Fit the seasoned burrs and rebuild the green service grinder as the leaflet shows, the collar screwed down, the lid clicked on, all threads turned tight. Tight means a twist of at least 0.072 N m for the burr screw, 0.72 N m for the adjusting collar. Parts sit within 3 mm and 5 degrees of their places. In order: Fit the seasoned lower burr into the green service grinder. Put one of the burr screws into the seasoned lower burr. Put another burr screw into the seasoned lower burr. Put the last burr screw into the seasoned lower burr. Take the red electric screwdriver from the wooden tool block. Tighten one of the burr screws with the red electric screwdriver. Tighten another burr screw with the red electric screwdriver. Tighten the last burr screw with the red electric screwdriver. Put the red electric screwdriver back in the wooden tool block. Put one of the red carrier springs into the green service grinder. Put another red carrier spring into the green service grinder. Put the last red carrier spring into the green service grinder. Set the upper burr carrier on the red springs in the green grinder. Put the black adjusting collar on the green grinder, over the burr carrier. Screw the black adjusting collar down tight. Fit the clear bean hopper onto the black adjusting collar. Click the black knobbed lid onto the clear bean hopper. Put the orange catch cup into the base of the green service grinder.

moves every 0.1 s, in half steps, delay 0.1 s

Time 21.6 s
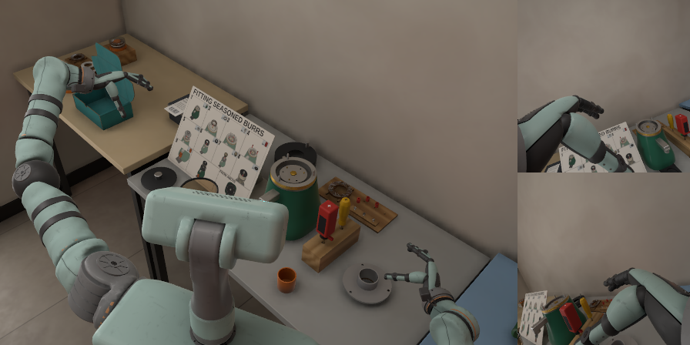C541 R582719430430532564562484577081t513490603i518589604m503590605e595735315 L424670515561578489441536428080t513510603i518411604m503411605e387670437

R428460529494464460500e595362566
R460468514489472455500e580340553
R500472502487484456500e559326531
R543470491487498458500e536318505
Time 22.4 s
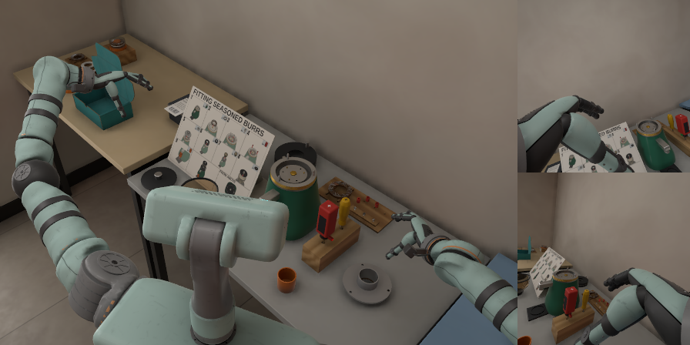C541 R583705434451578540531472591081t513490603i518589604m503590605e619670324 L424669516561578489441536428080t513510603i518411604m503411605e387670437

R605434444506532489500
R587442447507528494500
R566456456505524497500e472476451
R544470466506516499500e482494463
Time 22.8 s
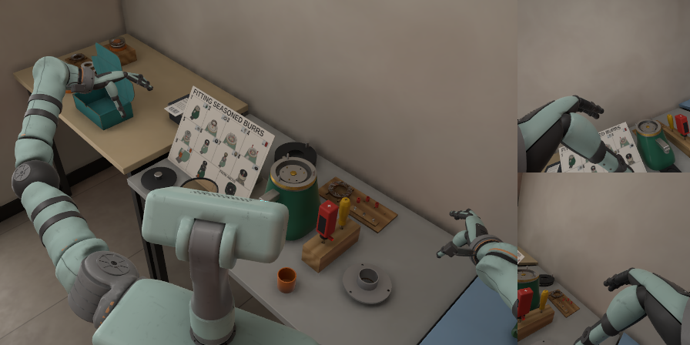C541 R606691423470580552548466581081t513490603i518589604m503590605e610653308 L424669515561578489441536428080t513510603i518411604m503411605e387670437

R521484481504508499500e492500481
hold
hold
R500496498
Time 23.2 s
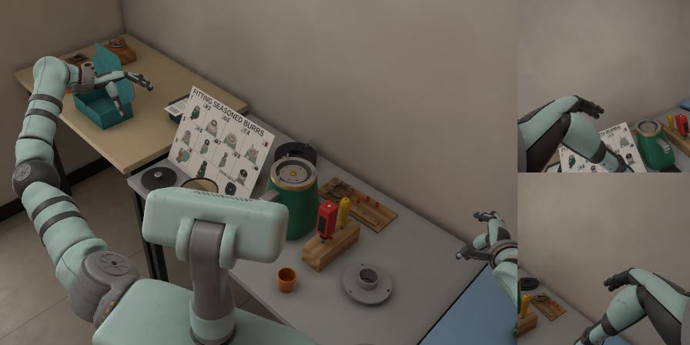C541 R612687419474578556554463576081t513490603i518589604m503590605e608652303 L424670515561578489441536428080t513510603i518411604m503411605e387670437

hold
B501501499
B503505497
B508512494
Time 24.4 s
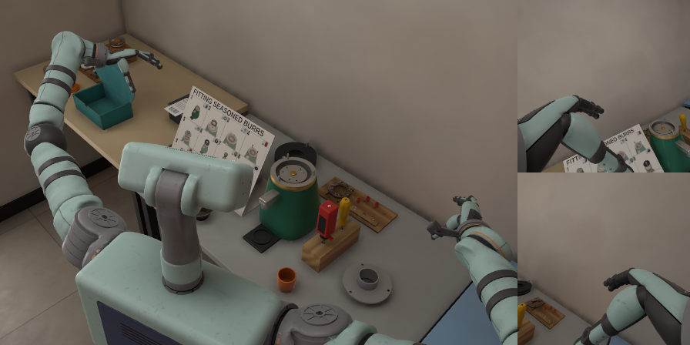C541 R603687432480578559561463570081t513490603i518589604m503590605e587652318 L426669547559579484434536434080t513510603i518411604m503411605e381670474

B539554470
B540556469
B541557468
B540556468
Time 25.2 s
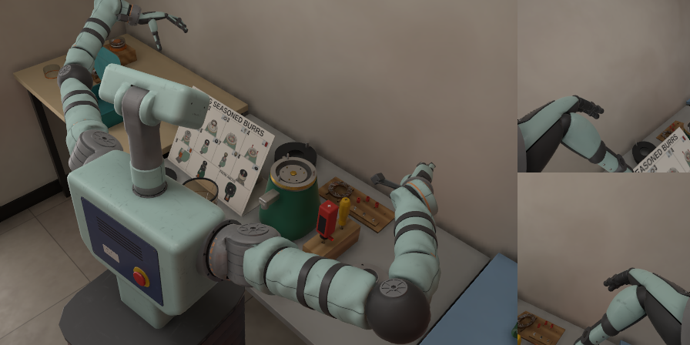C541 R588687462492579561573463557081t513490603i518589604m503590605e552652352 L436670608555579472423536448080t513510603i518411604m503411605e378670543

B530542477
B526538479
B522532482
B518526486
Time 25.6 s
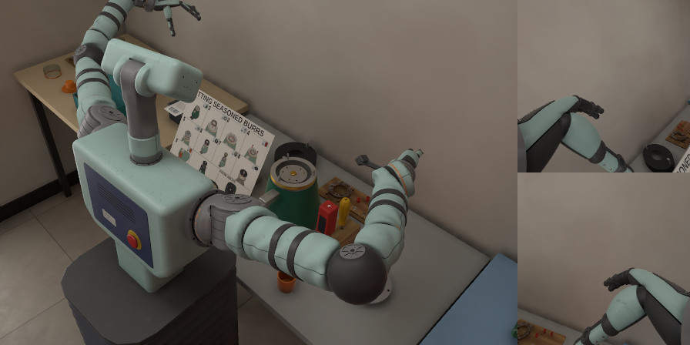C541 R585687475497579562578463551081t513490603i518589604m503590605e538652369 L444670633553579468419536454080t513510603i518411604m503411605e382670575

B514520489
B509513492
B504506497
hold
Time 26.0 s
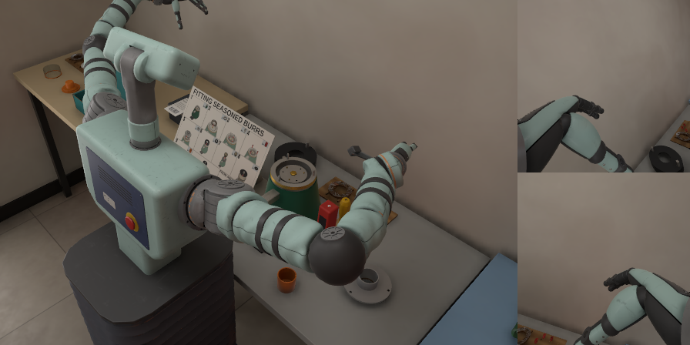C541 R583687480499579562579463549081t513490603i518589604m503590605e534652374 L448670642552579466417536457080t513510603i518411604m503411605e383670584

hold
hold
hold
hold
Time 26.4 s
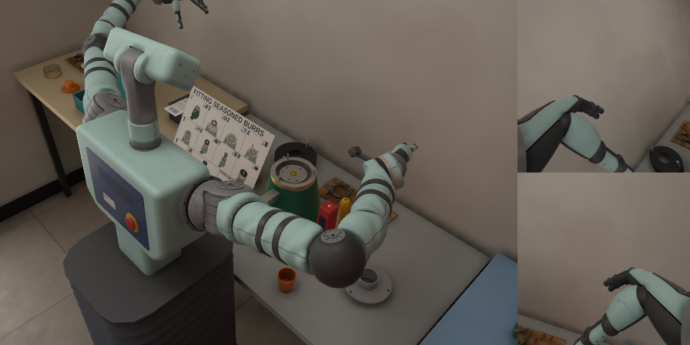C541 R583687479498578562579463549081t513490603i518589604m503590605e534652374 L448669641552579467417536457080t513510603i518411604m503411605e383670583

hold
hold
hold
hold
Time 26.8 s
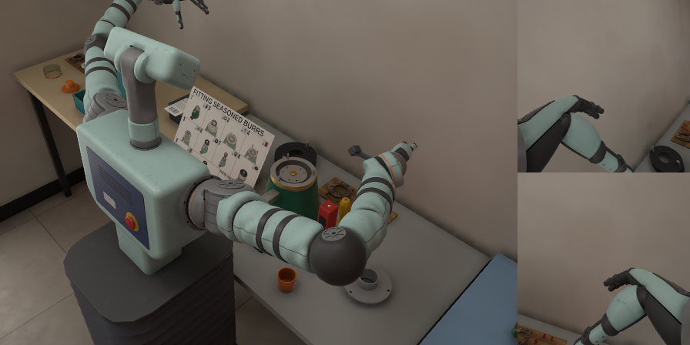C541 R583687480498579562579463549081t513490603i518589604m503590605e535652374 L448670642552579467417536457080t513510603i518411604m503411605e383670584

hold
R499502498 L499502498
R500512500e502508503 L500512500e506522505
R500524500e500518507 L502524499e507540507
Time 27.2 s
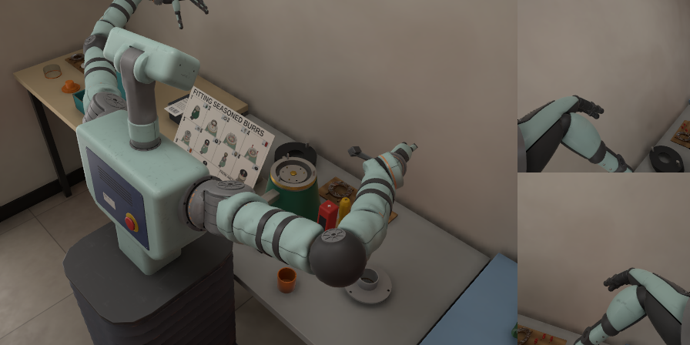C541 R583688479498579562579463549081t513490603i518589604m503590605e535652374 L448670641552579467417536457080t513510603i518411604m503411605e383670583

R500534500e497528507 L502534499e506552508
R500542500e498532508 L500542500e503558508
R500548500500500500500e501532509 L499548498500500500500e500560507
R499546498e500530507 L501546497e499556506
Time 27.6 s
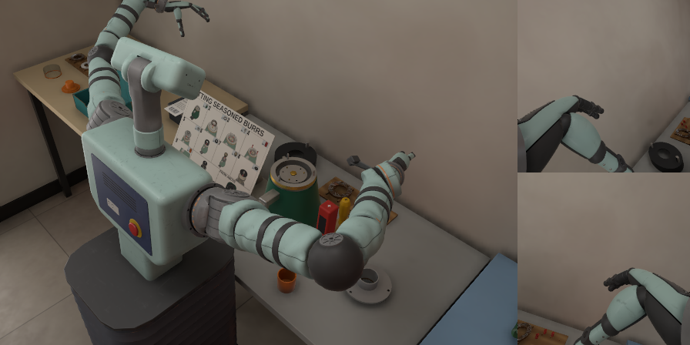C541 R584696480498579562579464549081t513490603i518589604m503590605e534658376 L448678642552579467417536457080t513510603i518411604m503411605e384681585

R498538497e498528508 L499538496e502548506
R498534497e498526508 L498534497498500501500e502544506
R499534498e498526508 L498534497e502542506
R499534498e497526509 L499532498e500542507
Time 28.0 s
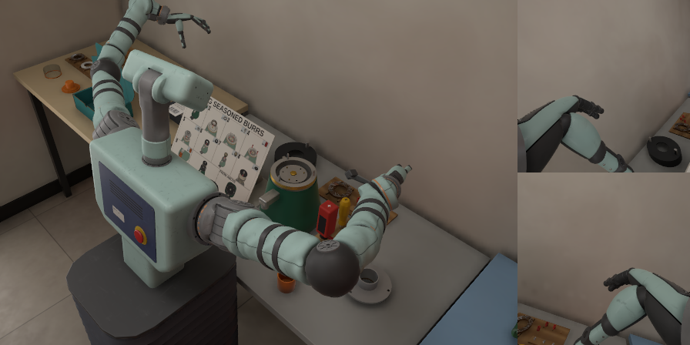C541 R584706480498579561579464549081t513490603i518589604m503590605e534664377 L448688642551579466417535456080t513510603i518411604m503411605e383692586

R499534498498500501500e495528511 L499532498e500544507
R499538498e495530511 L501536497e500548507
R499540498e495532511 L499538498e500550507
R499540498e493526515 L499538498e500550507
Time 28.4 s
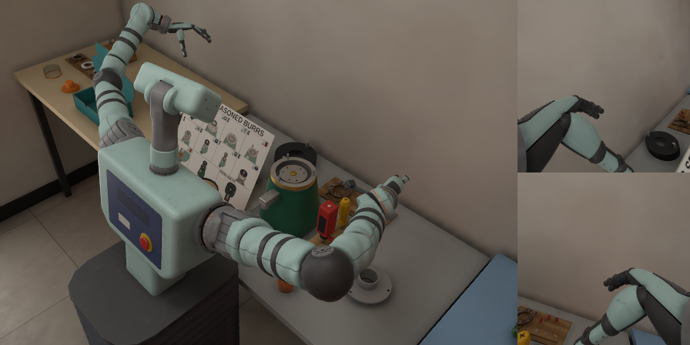C541 R584716480498579561580464549081t513490603i518589604m503590605e532671380 L449698642551579466417535456080t513510603i518411604m503411605e382705588

R499538498e489518520 L498538497e500550507
R501536497e492530513 L499536496e500550507
R501536497e497550502 L498538497e499550506
R498538497e495548503 L499538496e500550507
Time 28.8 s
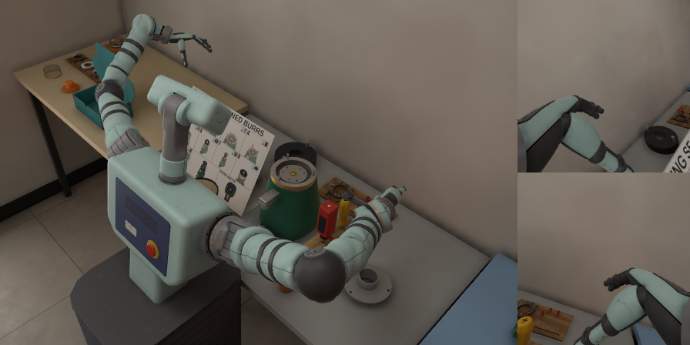C541 R584724480498579561580464549081t513490603i518589604m503590605e530675382 L448706642551579466417535456080t513510603i518411604m503411605e381713589

R496540498e495544506 L499536496e500550507
R498536497e497556499 L497534495e500548507
R498532497e498566494 L497532495e500548507
R498526497503500501500e494570492 L498524494502500499500e503544508
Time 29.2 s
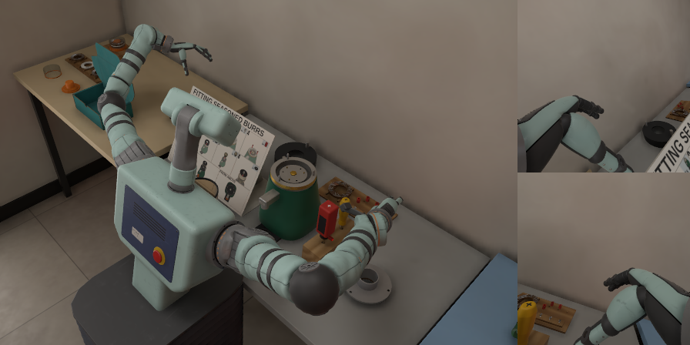C541 R584734480498579561580464549081t513490603i518589604m503590605e527690382 L448716642551579466417535456080t513510603i518411604m503411605e381726590

R497518495e494568492 L497514495e506538508
R497506495502498499500e495542493 L495504493e506524505
R497496495e499512498 L495494493
Re504496502
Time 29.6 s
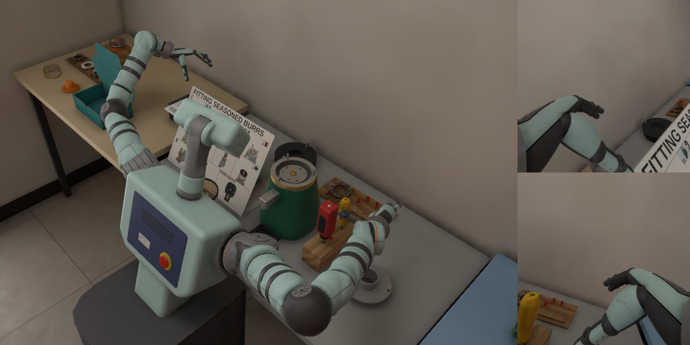C541 R583737480498579562579464549081t513490603i518589604m503590605e526700380 L448719642552579467417536456080t513510603i518411604m503411605e381732591

R499498496
hold
hold
Rm500499500
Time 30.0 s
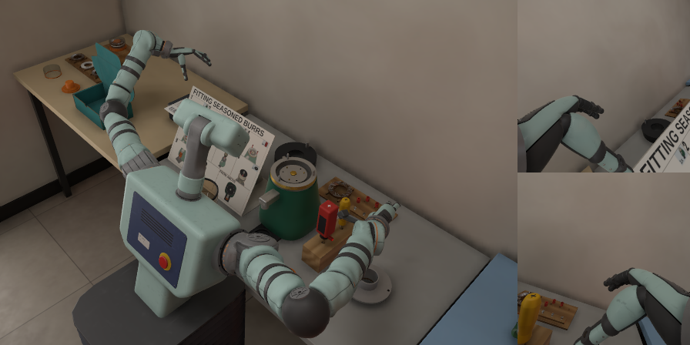C541 R583736479498579562579463549081t513490603i518589604m503590605e526700380 L448719641552579467417536456080t513510603i518411604m503411605e381731591

Ri498500500m500487500
Ri497500500m500460488
Ri496500500m501454471
Ri497500500m502466461
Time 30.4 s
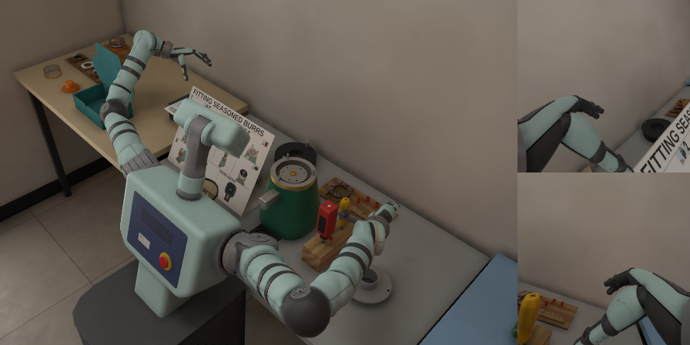C541 R583736479498579562579463549078t513490603i516589604m503571604e526700380 L448719641552579467417536456080t513510603i518411604m503411605e381731591

Rm502485470
hold
Rm500499495
Rm500500498
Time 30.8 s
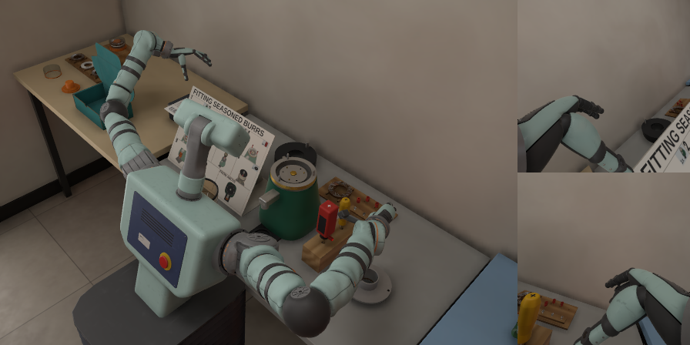C541 R583737479498579562579463549061t513489603i513589604m505537564e526700380 L448719641552579467417536456080t513510603i518411604m503411605e381731591

Re509506499
Re513524491
Re518538487
Re520546486
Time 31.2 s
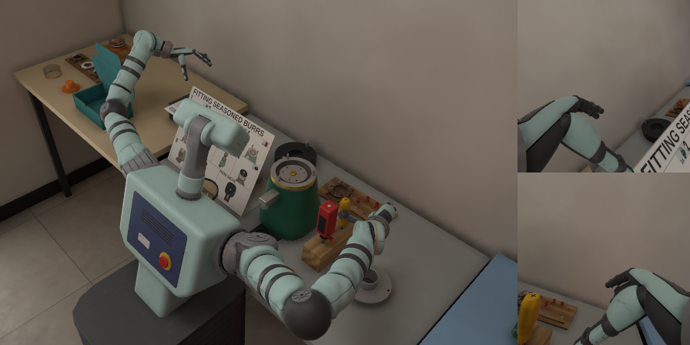C541 R583737480498579562579463549061t513489603i513589604m505537562e527702379 L448719641552579467417536456080t513510603i518411604m503411605e381731591

Re521548488 L499498496502500499500
Re520550491
Re520550493
Re521554495
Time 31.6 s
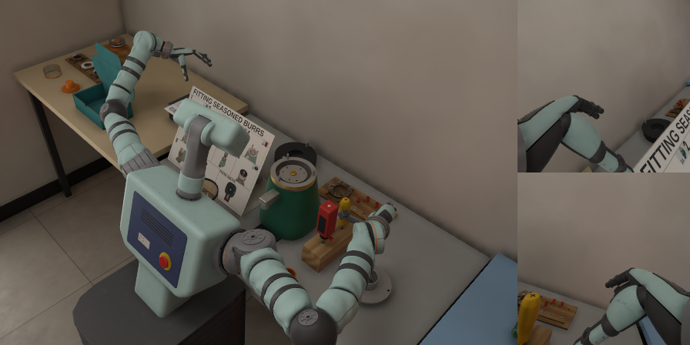C541 R583737479498578562579463549061t513489603i513589604m505537562e531716375 L448719641552579467418536457080t513510603i518411604m503411605e381732591

Re520552498
Re518542502
hold
hold
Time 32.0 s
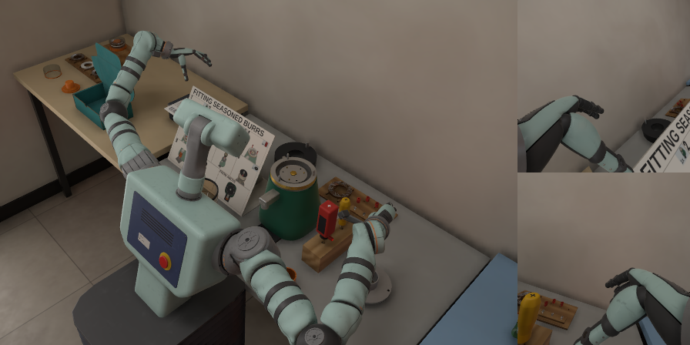C541 R583737479498579562579463549061t513489603i513589604m505537562e533724375 L448719641552579467418536457080t513510603i518411604m503411605e381732591

R501498502
R510500522494500499500t500506501i500495501
R521504544489498498500t500511501i500489501
R530514567484496499500t500512501i500487501
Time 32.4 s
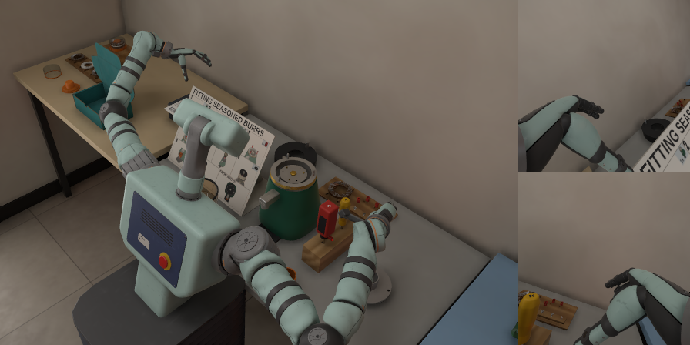C541 R584737481498580561579464550059t513491604i513587604m505537562e536723376 L448719641552579467418536457080t513510603i518411604m503411605e381732591

R534522581484496499500t500512500i500487500
R532526588486496498500t500512500i500487500
R527528588488496496500t500512500i500488500
R525532588488496496500t500502500i500499500 L498496497
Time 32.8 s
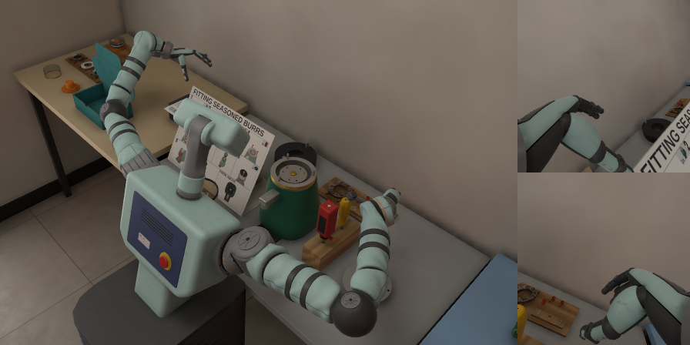C541 R591742498497586551577470556035t513506605i513570605m505537562e553713391 L448719641552579467418536457080t513510603i518411604m503411605e381732591

R521534590485498496500t500509499i500492499m500500499
R518534592485498496500t500499500i500498500m500499500e554480611
R514534593486496498500t500503500i500496500m500499500
R507534590486496498500t500502500i500498500
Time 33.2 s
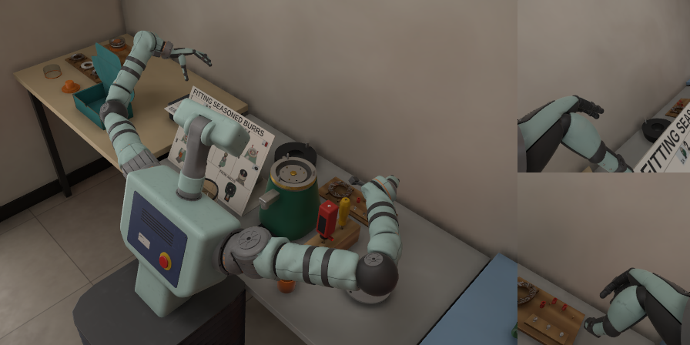C541 R597750518497591540575475562022t513514604i513562605m505537562e567709413 L448719641552579467417536457080t513510603i518411604m503411605e381732591

R501538589485496496500t501515497i501486497m500500498
R495538591485496496500t500501500i499500500m500501500
R488540591483496497500t500504500i500498500
R479540588483496497500t499496501i499506501
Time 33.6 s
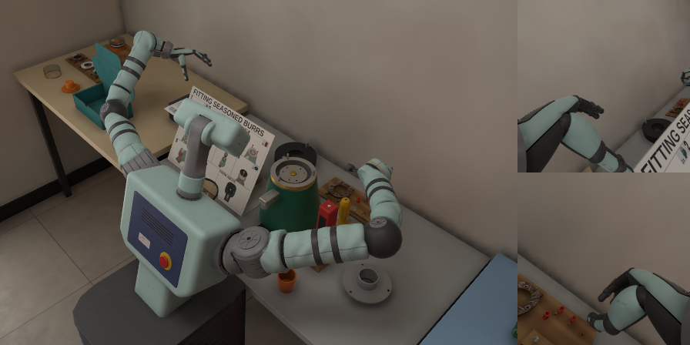C541 R597759539498596529572481567011t513521603i513555604m505536561e573708437 L448719641552579467418536457080t513510603i518411604m503411605e380732591

R472542586483496497500e492512618
R463544580483496497500e483512612
R456544573481494497500e475516608
R451542559481494497500
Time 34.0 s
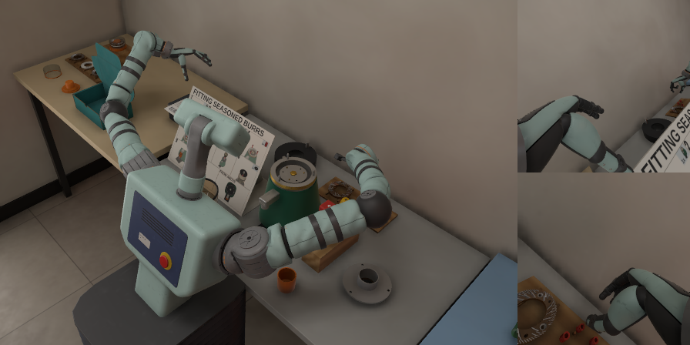C541 R590771560498599514569491572018t513518604i513560605m505537562e570710467 L448719642552579467417536457080t513510603i518411604m503411605e380732591

R453540545483496497500
R465536527489496498500
R478528513492496499500
R490516502494498499500
